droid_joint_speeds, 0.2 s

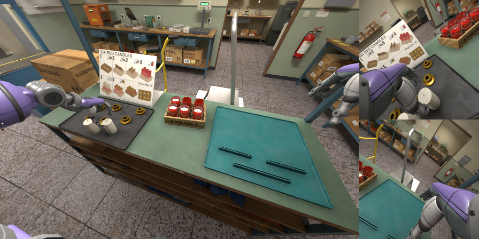R joints 119 66 -79 115 -106 82 -130, 497 -253 307, 0 0 -100, 100 0 0, 96, tips 15 -12 123, 21 106 124, 4 106 125, -13 107 122. L joints 98 99 -96 104 82 -36 9, 406 495 104, 0 0 -100, -100 0 0, 59, tips 15 -10 125, 24 -84 126, 6 -83 126, -10 -40 66. Torso joints 477. Base. Camera 140 26 508, 66 23 -72, 32 -95 0

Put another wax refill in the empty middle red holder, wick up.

[0.00, 0.00, 0.00, 0.00, 0.00, 0.00, 0.00, 0.00, 0.000, 0.000, 0.000, 0.000, 0.000, 0.000, 0.000, 0.000, 0.000, 0.000, 0.000, 0.000, -0.10, -0.06, -0.10, -0.08, -0.01, 0.19, 0.03, 0.39, 0.000, 0.000, 0.000, 0.000, 0.000, 0.000, 0.000, 0.000, 0.000, 0.000, 0.000, 0.000, 0.000, 0.000, 0.000, 0.00]
